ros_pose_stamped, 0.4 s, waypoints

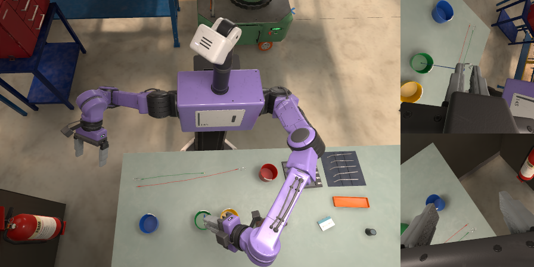R 300 -485 401, 64 -23 -73, -41 -91 -7, 94. L 534 -62 390, -34 -63 -70, -80 -19 56, 13. Base. Camera 574 -92 1208, -40 1 -91, 3 100 0
right_pose: {position: {x: 0.2995, y: -0.4851, z: 0.4005}, orientation: {x: 0.906, y: -0.210, z: 0.363, w: 0.045}}
right_gripper: {position: 0.0940}
left_pose: {position: {x: 0.5342, y: -0.0621, z: 0.3898}, orientation: {x: 0.772, y: -0.504, z: 0.032, w: 0.386}}
left_gripper: {position: 0.0132}
base: {forward: 0.0000, left: 0.0000, turn_left: 0.000}

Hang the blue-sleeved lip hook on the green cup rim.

right_pose: {position: {x: 0.2996, y: -0.4849, z: 0.4006}, orientation: {x: 0.906, y: -0.210, z: 0.364, w: 0.046}}
left_pose: {position: {x: 0.5190, y: -0.0655, z: 0.2302}, orientation: {x: 0.625, y: -0.709, z: 0.111, w: 0.309}}
left_gripper: {position: 0.0106}
